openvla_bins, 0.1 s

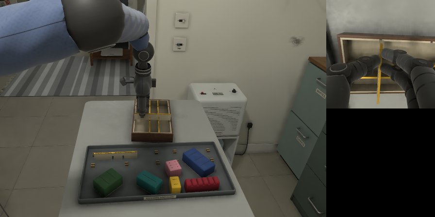R -85 12 1092, -5 81 59, -3 -59 81, 0, tips 0 -11 176, 15 10 178, -15 10 177. Base. Camera 677, 6 -85 -53

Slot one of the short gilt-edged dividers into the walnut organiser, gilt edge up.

128 129 129 128 128 128 0 128 128 128 128 128 128 128 128 128 128 128 128
